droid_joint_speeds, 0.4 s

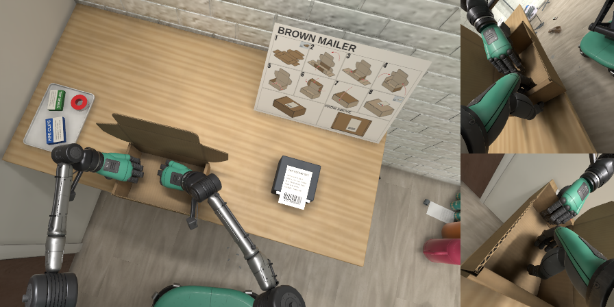R joints 71 -1 -62 46 72 -55 -54, 622 111 869, 26 -1 -97, 11 99 2, 45, tips 15 16 124, 22 76 125, 4 77 125, -13 77 122, -27 79 110. L joints 72 24 -34 33 72 -94 -97, 615 274 874, 6 8 -99, 8 99 8, 17, tips 17 -38 122, 21 -69 125, 4 -71 124, -12 -74 121, -28 -77 109. Torso joints 257. Base. Camera 455 -64 1874, 25 2 -97, 9 -100 0

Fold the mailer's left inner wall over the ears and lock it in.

[0.00, 0.01, 0.00, 0.01, 0.00, 0.00, 0.00, 0.68, 0.000, 0.000, 0.000, 0.000, 0.000, 0.000, 0.000, 0.000, 0.000, 0.000, 0.000, 0.000, 0.000, 0.000, 0.000, 0.00, 0.00, 0.00, 0.01, 0.00, 0.00, 0.01, 1.00, 0.001, -0.014, -0.008, 0.001, 0.011, -0.005, -0.001, 0.007, -0.002, 0.000, 0.012, -0.001, 0.000, 0.004, 0.000, 0.000, 0.000, 0.000, 0.000]
